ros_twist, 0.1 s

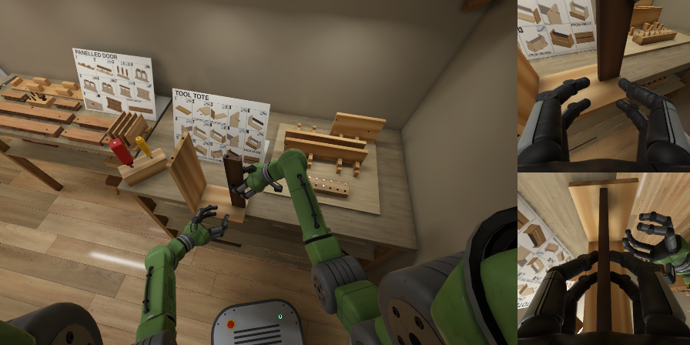R 528 4 960, 26 62 -74, -93 37 -1, 9, tips 19 -12 145, 18 13 145, -18 13 146, -18 -12 146. L 474 89 842, 65 -66 -38, -71 -71 0, 40, tips 19 28 146, 18 -28 147, -18 -28 146, -18 28 147. Base. Camera 101 -8 1669, 55 -7 -83, -13 -99 0

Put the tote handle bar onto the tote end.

right_twist: {linear: {x: -0.003, y: 0.000, z: -0.010}, angular: {x: -0.01, y: 0.05, z: 0.10}}
right_gripper: {position: 0.000}
right_thumb: {thumb_x: 0.000, thumb_y: 0.000, thumb_z: 0.000}
right_index: {index_x: 0.000, index_y: 0.000, index_z: 0.000}
right_middle: {middle_x: 0.000, middle_y: 0.000, middle_z: 0.000}
right_ring: {ring_x: 0.000, ring_y: 0.000, ring_z: 0.000}
left_twist: {linear: {x: 0.000, y: 0.000, z: 0.000}, angular: {x: 0.00, y: 0.00, z: 0.00}}
left_gripper: {position: 0.040}
left_thumb: {thumb_x: 0.000, thumb_y: 0.000, thumb_z: 0.000}
left_index: {index_x: 0.000, index_y: 0.000, index_z: 0.000}
left_middle: {middle_x: 0.000, middle_y: 0.000, middle_z: 0.000}
left_ring: {ring_x: 0.000, ring_y: 0.000, ring_z: 0.000}
cmd_vel: {linear: {x: 0.000, y: 0.000}, angular: {z: 0.00}}
